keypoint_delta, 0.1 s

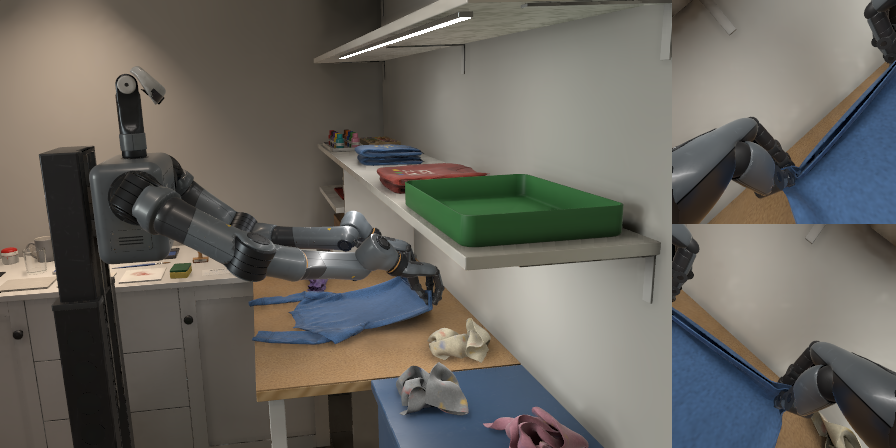R 228 562 1555, 29 95 9, 91 -31 28, 0, tips 15 39 124, 24 50 125, 6 51 126, -13 47 121. L 191 567 1793, 30 95 2, -95 30 0, 0, tips 16 -36 124, 24 -51 125, 6 -51 125, -13 -48 121. Base. Camera 1463, -1 22 98, 100 4 0

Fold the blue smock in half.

R500500500t506534484i498481491m500488493r500500500 L500500500499500501499500501t505466484i498521490m500511494r500500500 B505500500
